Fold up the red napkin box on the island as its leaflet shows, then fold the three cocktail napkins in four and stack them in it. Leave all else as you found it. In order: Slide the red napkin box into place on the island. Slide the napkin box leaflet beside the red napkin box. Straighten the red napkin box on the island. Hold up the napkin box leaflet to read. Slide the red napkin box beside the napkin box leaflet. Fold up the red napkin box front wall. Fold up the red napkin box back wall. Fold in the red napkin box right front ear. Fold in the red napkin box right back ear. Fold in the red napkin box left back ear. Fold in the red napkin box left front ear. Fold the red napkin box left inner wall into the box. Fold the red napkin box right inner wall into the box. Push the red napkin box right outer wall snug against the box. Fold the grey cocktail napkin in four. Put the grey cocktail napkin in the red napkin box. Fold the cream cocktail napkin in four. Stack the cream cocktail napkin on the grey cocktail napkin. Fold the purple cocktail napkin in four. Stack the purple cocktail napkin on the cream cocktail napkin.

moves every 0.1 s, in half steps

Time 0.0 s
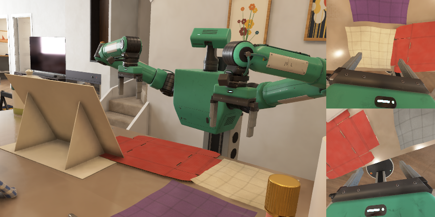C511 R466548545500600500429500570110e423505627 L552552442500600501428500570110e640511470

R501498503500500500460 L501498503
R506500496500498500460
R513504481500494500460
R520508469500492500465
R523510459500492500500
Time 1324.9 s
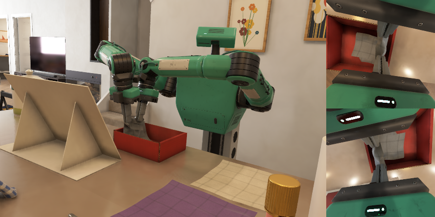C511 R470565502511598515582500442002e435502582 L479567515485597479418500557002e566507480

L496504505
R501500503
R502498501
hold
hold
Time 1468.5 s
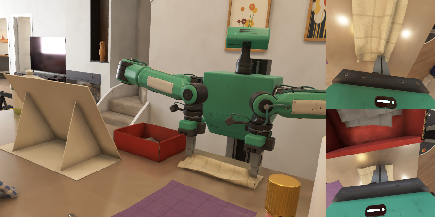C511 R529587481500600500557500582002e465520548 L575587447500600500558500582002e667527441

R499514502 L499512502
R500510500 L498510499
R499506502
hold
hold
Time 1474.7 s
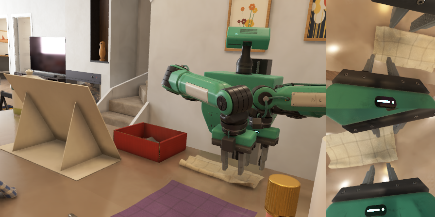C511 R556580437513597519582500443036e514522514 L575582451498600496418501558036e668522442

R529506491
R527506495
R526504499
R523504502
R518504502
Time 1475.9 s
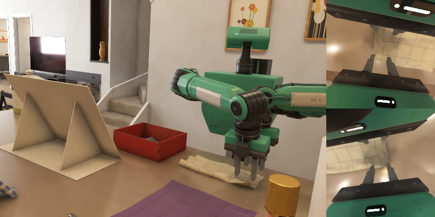C511 R564583435513598518582500443036e522525512 L575583451498600496418501558036e668522442

R501512509 L504514508
R503516510 L504516508
R501518509 L502518505
R500516506 L501518504499500502500
R500514506 L501514504
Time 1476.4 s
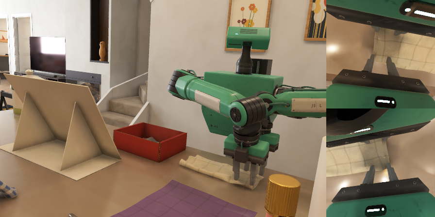C511 R564587436513597518582500443036e520527512 L576587451498600497418500558036e669524442

R501510504 L501510503
hold
L499500504
hold
hold
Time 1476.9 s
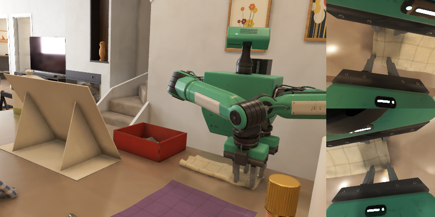C511 R564589436513597518582500443036e520527512 L576589452497600497418500558036e669525442

R501500504 L501498503
R502502507 L501502503
R502504507 L502506505
R500504506 L501506504
R501504504 L499506504
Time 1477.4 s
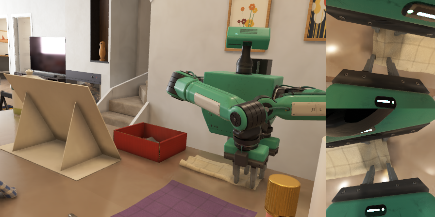C511 R564590437513598518582500443036e519528512 L576590452497600497418500558036e669526442

R501506504 L499508502
R501508504
hold
R501508504500500500496 L499506502501500498495
R500508506
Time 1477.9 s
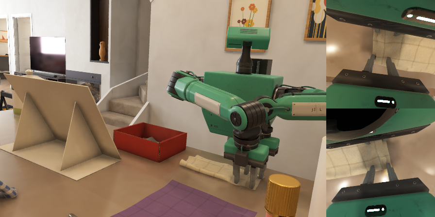C511 R565590437512598518582500443032e519528512 L576590452497600497418499558032e669526442

R497508508500500500492 L499508504500500500492
R495506507 L499508504
R495506507500500500497 L499508504498500499496
R495506507 L497506503
R495506507502500501496 L497506503501500498496
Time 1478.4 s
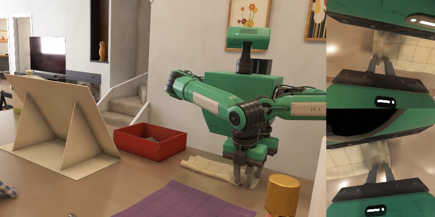C511 R564590438512598517582500443020e517527513 L576590452497600497418499558020e669526441

R495506507
R495506507500500500495 L499508504500500500495
L499508504498500499500
R494506506500500500496 L499506504498500499496
R494508506
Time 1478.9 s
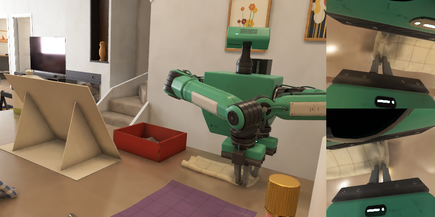C511 R563590439512598517582500442011e516527513 L575590453497600497418499558012e668526441

R494506506502500501497 L499508504501500498497
R494506506
R494508506500500500497 L496508505500500500496
R494508506
R494506506 L496506505501500498495
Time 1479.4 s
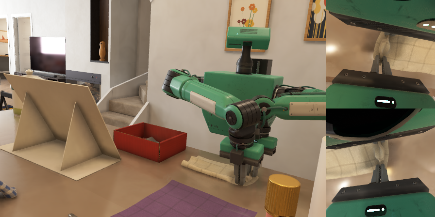C511 R562590439512598517582500442003e515527513 L575590453497600497418499557009e668526441

hold
L499508504
R496508505500500500490
hold
R497506503
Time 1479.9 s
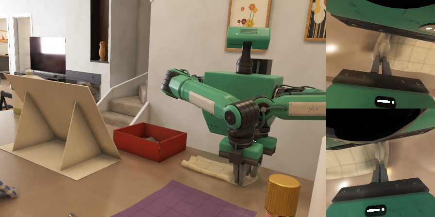C511 R562590440513598517582499442003e514526514 L575590453497600497418499557009e667526441

hold
hold
R497508503
L499506504
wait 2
R497500503502500501500 L501500504498502499500
R497494503 L500492506
R497484503 L500482506
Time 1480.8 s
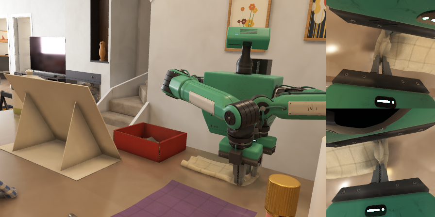C511 R561589440513598518582500442003e514527514 L575590453497600497418500558009e667526441

R499476504499500502500 L498474506
R498470506 L498470506
R498468506 L498468506
R496466505 L496466505
R495464507 L495464507
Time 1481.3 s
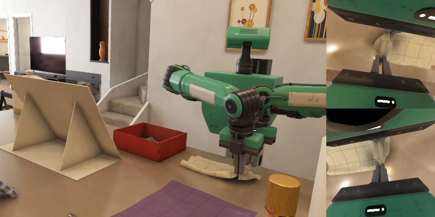C511 R561581440512598518582501442003e514522514 L574581454498600497418500558009e667523442

R495462509 L493460508
R495460509 L492458510
R492456510 L490456509498500499500e489476502
R490456511 L490454511e486474504
R487456512 L486454514e484478503
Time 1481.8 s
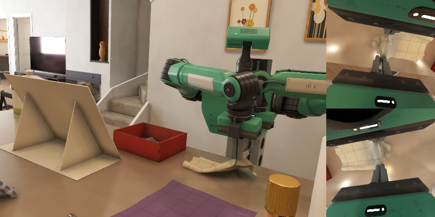C511 R558570442512598518582501442003e513517516 L572570456498600496419500558009e665517442

R486454514 L484452515e482480502
R484454515 L482452515e478478503
R481452517 L481452517e476476502
R481452519 L480454520e473476503
R478452520 L477454522
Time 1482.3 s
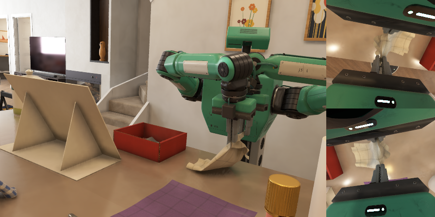C511 R554558445512598518582501442003e509510520 L567558460498600496419500558009e659510443

R477456522 L476454521
R475454523 L473454522
R472456524 L472456526
R472460524 L471460528
R470460525 L469460527
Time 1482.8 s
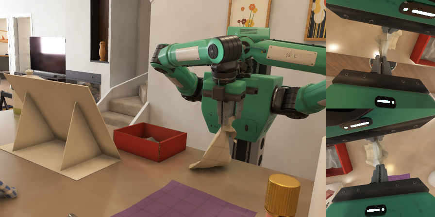C511 R547547450512598518582501442003e503504525 L559546466498600496418500558009e650504445

R468462529 L469462527
R468466529 L468466529
R467468528 L466470530e460476511
R467472528 L464472530e459476513
R466474530 L464474530e459480513
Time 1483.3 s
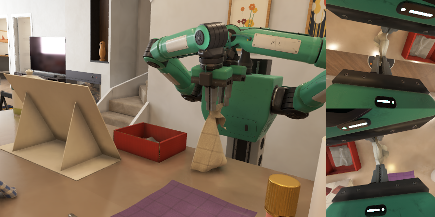C511 R538539457512598518582501442003e495499531 L550538472498600496419500558009e640497448

R466478530 L466478530
R467480528 L466480530
R467482528 L467482528
R467484527 L469486527
R470486525 L472488526
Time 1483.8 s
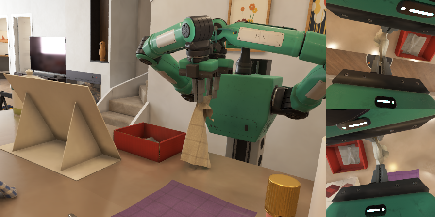C511 R529534464512598518582501442003e487497538 L541534479498600496419500558009e630493451

R472486524 L472488524
R475488523 L475488523
R477490522 L477490522
R479492518 L478492520
R481492517 L481494517e477492511
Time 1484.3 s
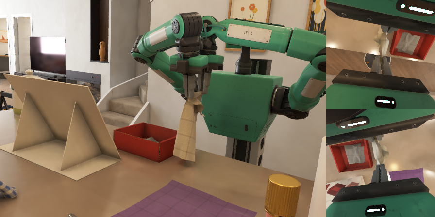C511 R523532469512598518582501442003e482496543 L535531484498600496419500558009e622491454

R486492514 L486494514
R489492513 L489494513
hold
R499498504 L499498504
hold
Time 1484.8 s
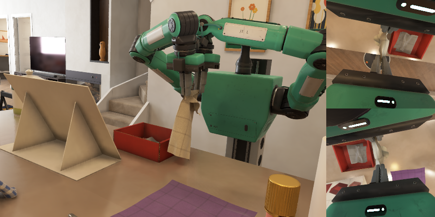C511 R520531471512598518582501442003e480495545 L533531486497600496419500558009e619489456

hold
hold
hold
hold
hold
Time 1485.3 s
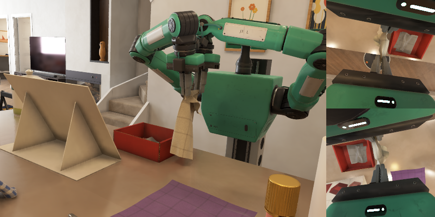C511 R520531471512598518582501442003e480495545 L533531486497600496419500558009e619489456

hold
hold
hold
hold
hold
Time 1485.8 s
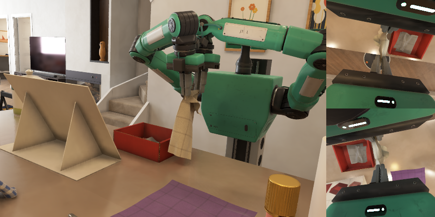C511 R520531471512598518582501442003e480495545 L533531486497600496419500558009e619489456

hold
hold
hold
hold
hold
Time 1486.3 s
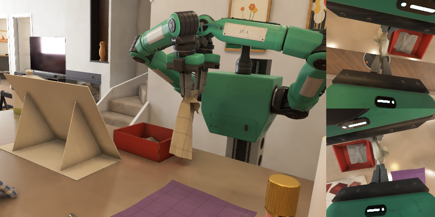C511 R520531471512598518582501442003e480495545 L533531486497600496419500558009e619489456

hold
hold
hold
hold
hold
R504506499499500497500 L505504498
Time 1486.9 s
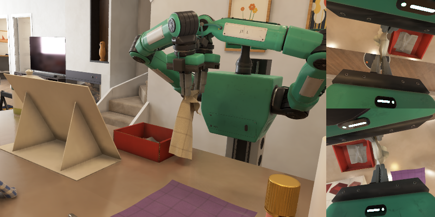C511 R521531471512598518582501442003e480495545 L533531486497600496419500558009e619489456

R507512498 L509508493
R508516496 L509514493
R510516495 L511516493
R511518493 L511520493500498500500
R512520491e507508487 L511520493
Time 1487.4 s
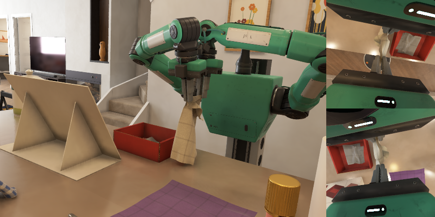C511 R523536469513598518582500442003e480498544 L535535484497600496418500557009e622492454

R513522492e509506486 L512522491
R513522492 L514522490
R514522490 L517524489
R517522489 L517522489
R519522488 L517522487
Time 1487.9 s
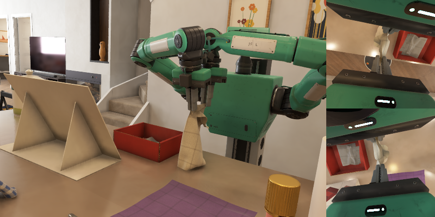C511 R526543466513598518582500442003e482499541 L539542480497600496418500557009e626495451

R519522488 L520522486
R520522486 L522524487
R521524484 L522524487
R522522485 L521522484e523514489
R522522485 L523522483e525512490
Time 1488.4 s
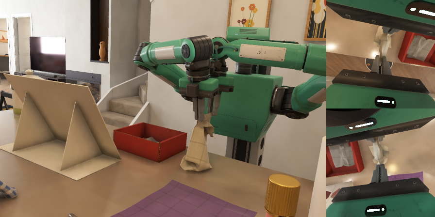C511 R532549461513598518582500442003e485503536 L544549475497600496418500557009e632499447

R522522485 L523522483e525516490
R522522485 L525522483e525520490
R523522483 L523522483e525520490
R525522483 L523522483e525518490
R525522483 L525524483e527518490
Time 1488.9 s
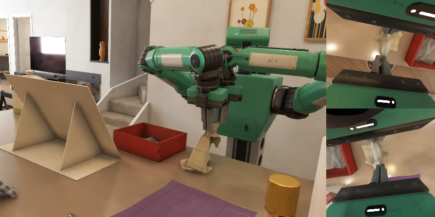C511 R538556456513598518582500442003e491506530 L551555470497600496418500557009e640503445

R525522483 L526522482
R525522483 L525522483
R525520483 L525522483
R522520485 L525522483
R524520485 L525520483
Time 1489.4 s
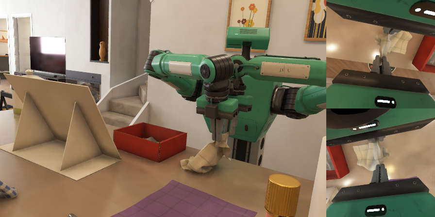C511 R545562451513598518582500442003e497510525 L558562465497600496418500557009e648508443

R524518485 L523518483
R524516485 L523518483
R522516485 L525516483
R522516485 L524516485
R522514487 L522514485
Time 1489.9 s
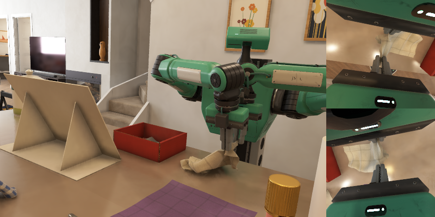C511 R552567446513598518582500442003e504513520 L564567460497600496418500557009e655513442

R522512487 L522514487
R522512487 L522512487e523506502
R521512488 L522512487
R519510490 L519510488500500500500
R517508489 L519510488
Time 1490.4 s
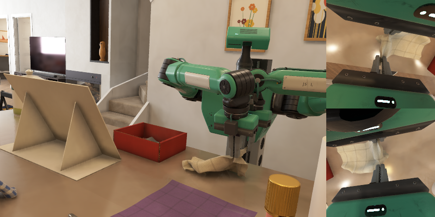C511 R557570441513598518582500442003e511516517 L570571456497600496418500557009e662515442

R517508489 L517508489
R516508491 L516508491
R515506495 L516508491
R512504496 L513506492
R507502498 L507502498
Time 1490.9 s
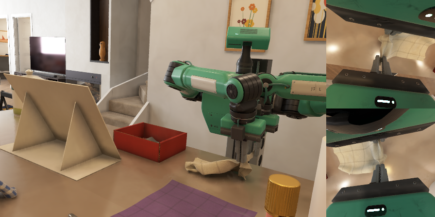C511 R561572438513598518582500442003e516519515 L574573452497600496418500557009e667518443

hold
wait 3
L499498502
hold
hold
L499496504
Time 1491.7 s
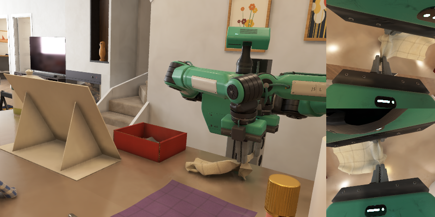C511 R561572438513598518582500442003e517519514 L574573452497600496418500557009e667518443

hold
hold
R501504503 L499506502
R501512503 L501514503
R502520501 L502520501
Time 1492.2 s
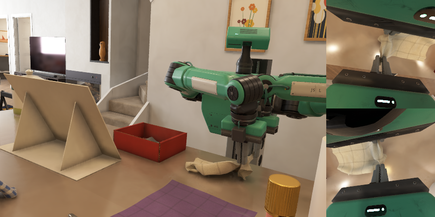C511 R561574438513598518582500442003e517520514 L574574452498600496418500557009e667519443

R502524501 L502522501
R502528501 L502528501
R501530503 L502530501
R499530504 L499530502500500500500
R495530507 L498530506
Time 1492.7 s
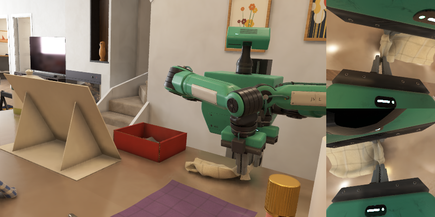C511 R562582438513598518582500442003e517524513 L575582452498600496418500557009e668523442

R495526507 L495526507e492506497
R495524509 L494524506
R495520507 L494518506
R495516507 L495516507
hold
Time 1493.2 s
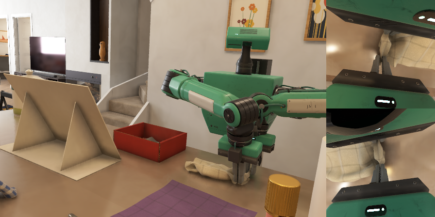C511 R561588439513598518582500442003e514527514 L574589453498600496418500557009e666524441

R499500504
hold
hold
R502498501500500500510 L502498501500500500510
R507498498500500500519 L505498498500500500515
R510498497 L508498496
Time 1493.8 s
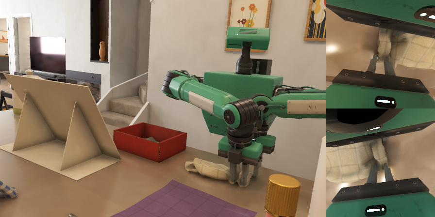C511 R561589438513598518582500442022e515527513 L574589453497600497418500557024e667525441

R510498497500500500509 L508498496500500500506
R508498496 L507498498
R507498498 L504498499
R504494499 L502494501
R500488500 L501488503
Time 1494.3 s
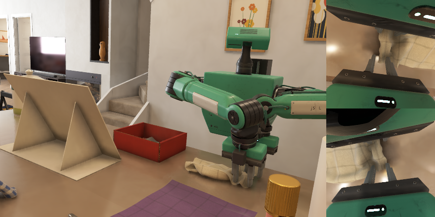C511 R563588437513597518582500442031e518528512 L576589451497600497418500557030e668525442

R497478501 L501478504
R496470501 L499470504
R494464498 L499464502
R495466496 L499464502
R498478499 L499476502
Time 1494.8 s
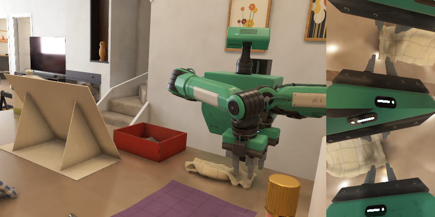C511 R562581435513598518582500442031e520525512 L576582451497600497418500557030e669522442

hold
R499498504
hold
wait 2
R490494505
R481492506
